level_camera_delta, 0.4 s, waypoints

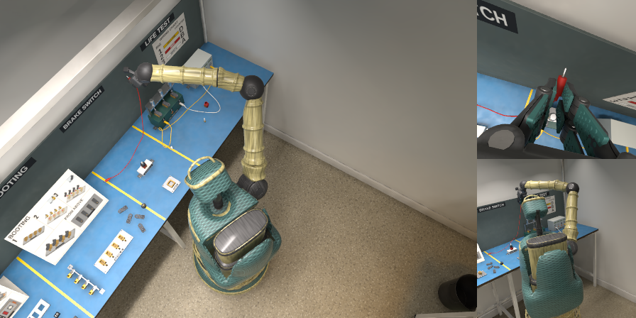R -551 1404 1108, -51 77 38, 54 -6 84, 11. Base. Camera 1847, -1 90 43, 100 1 0

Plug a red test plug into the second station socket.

R584539542505503493489 B500500500
